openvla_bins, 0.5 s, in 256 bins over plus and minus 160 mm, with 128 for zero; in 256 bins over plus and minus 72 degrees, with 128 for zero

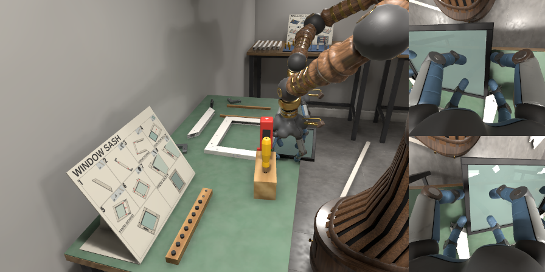R 398 -44 1391, 0 97 24, -90 10 -43, 84, tips 0 -52 179, 52 0 179, 0 52 179, -52 0 179. L 329 54 1209, 15 75 65, 43 54 -72, 79, tips 0 54 179, 46 0 178, 0 -45 178, -52 4 179. Base. Camera 653, -6 -89 -46

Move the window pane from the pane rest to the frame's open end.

129 128 129 128 128 128 106 128 128 128 128 128 128 128 128 128 128 128 128 128 130 125 128 128 128 101 128 127 128 128 128 128 128 128 128 129 128 127 128 128 128
